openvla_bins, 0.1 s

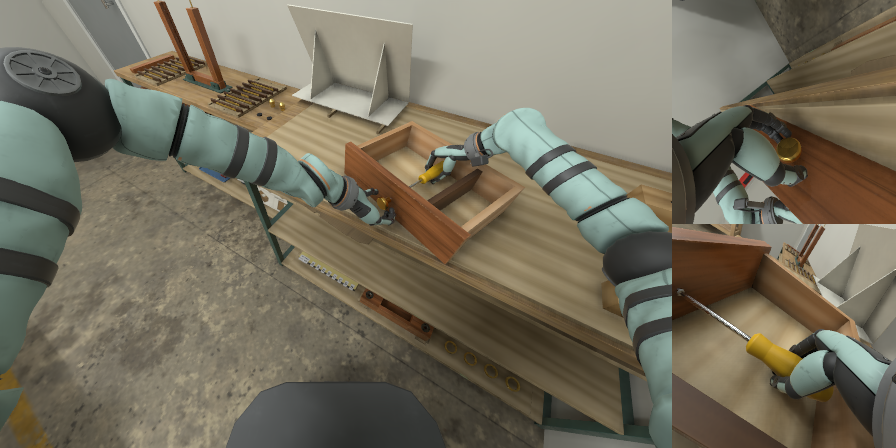R 254 -120 620, -18 69 70, -56 -66 50, 0, tips 12 33 103, 17 45 104, 4 41 103. L 105 -49 536, 59 -35 73, -55 -83 5, 41, tips 13 -12 104, 20 -66 105, 5 -66 105. Base. Head 0 42. Camera 463, 0 -60 -80

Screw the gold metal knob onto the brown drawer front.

128 128 128 128 128 128 0 128 128 128 128 128 128 128 128 128 128 128 128 120 138 123 133 128 128 128 128 128 128 128 128 128 128 128 128 128 128
